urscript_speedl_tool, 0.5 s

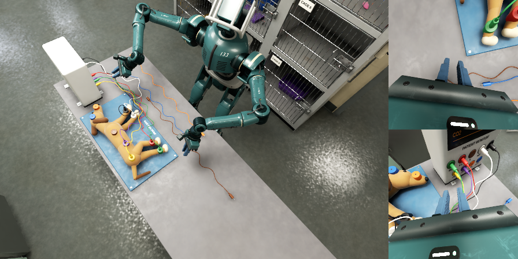R -406 1076 909, -76 65 -3, -24 -22 95, 20. L 29 1138 449, -30 89 -33, -25 26 93, 20. Base. Camera 1266, 6 89 46, 100 -7 0

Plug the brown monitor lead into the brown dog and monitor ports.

speedl(in_tool([-0.093, -0.075, -0.116, -0.43, -0.11, 0.58]), a=5) # right
rq_move(209) # right
speedl(in_tool([-0.151, -0.176, -0.017, -0.01, -0.56, 0.77]), a=5) # left
rq_move(210) # left
set_base([0.000, 0.000, 0.000])
